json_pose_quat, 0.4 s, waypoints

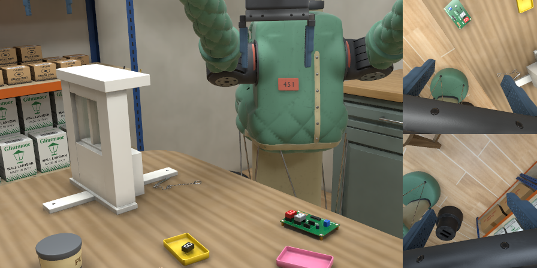R 246 -770 389, 0 0 -100, 0 -100 0, 110. L 808 -179 296, 3 -1 -100, -11 -99 1, 104. Camera 1704 -303 421, -96 -2 -28, -1 100 -4
{"right": {"position": [0.246, -0.770, 0.389], "rotation": [0.002, -1.000, 0.000, 0.001], "gripper": 0.110}, "left": {"position": [0.808, -0.179, 0.296], "rotation": [0.004, 0.998, -0.055, 0.015], "gripper": 0.104}}

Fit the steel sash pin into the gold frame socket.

{"right": {"position": [0.247, -0.769, 0.389], "rotation": [0.001, -1.000, 0.000, 0.001]}, "left": {"position": [0.732, -0.256, 0.239], "rotation": [0.014, 0.992, -0.126, 0.029], "gripper": 0.100}}
